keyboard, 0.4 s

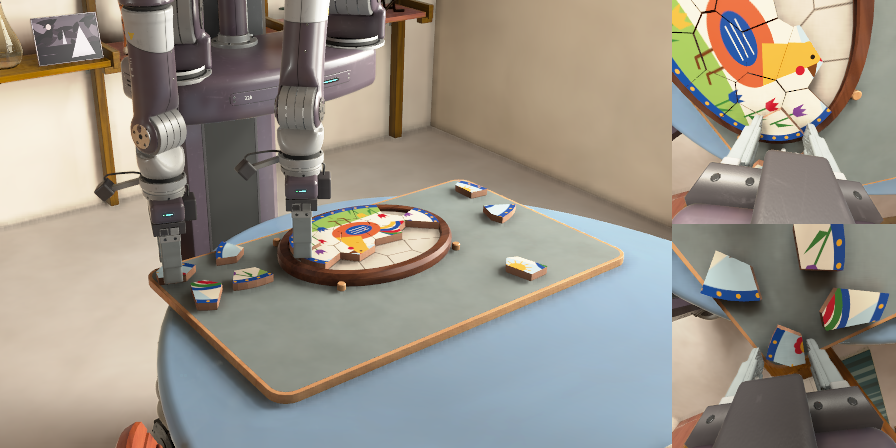R -263 652 1232, 0 100 0, 27 0 -96, 63. L -55 632 1276, 0 100 1, 3 1 -100, 59. Base. Camera 688, 0 43 90, 100 0 0

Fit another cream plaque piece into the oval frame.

R> x19 L> f1 z10
